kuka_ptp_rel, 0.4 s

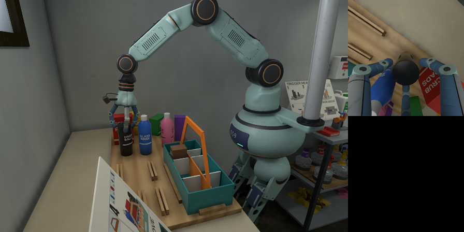R joints 7 40 84 11 44 72, 602 -50 147, 14 10 -99, 7 -99 -9, 65, tips 0 -40 146, 35 20 147, -35 20 146. Torso joints 303. Base. Camera 616 726 455, -27 -90 -33, -96 29 0

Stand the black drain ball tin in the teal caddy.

PTP_REL {A1 0.01, A2 0.03, A3 0.16, A4 0.04, A5 -0.17, A6 -0.06}
GRIP(57.2)
SET_thumb({thumb_x 0.0, thumb_y 6.1, thumb_z 0.0})
SET_index({index_x -5.2, index_y -3.0, index_z 0.0})
SET_middle({middle_x 5.1, middle_y -3.1, middle_z 0.1})
